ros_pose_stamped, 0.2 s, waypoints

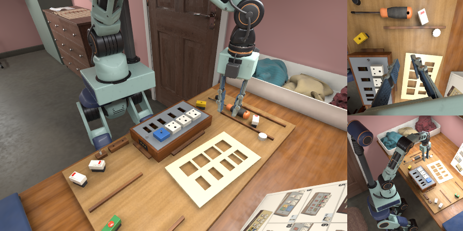R 483 215 911, -1 -1 -100, 92 38 -1, 36. Base. Camera 802 -225 1278, -65 45 -61, 58 82 -1
pose: {position: {x: 0.4827, y: 0.2148, z: 0.9105}, orientation: {x: 0.555, y: 0.832, z: -0.005, w: 0.000}}
gripper: {position: 0.0357}
base: {forward: 0.0000, left: 0.0000, turn_left: 0.000}

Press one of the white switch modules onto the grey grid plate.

pose: {position: {x: 0.5035, y: 0.2713, z: 0.9096}, orientation: {x: 0.526, y: 0.851, z: 0.001, w: 0.000}}
base: {forward: -0.0001, left: -0.0001, turn_left: 0.000}
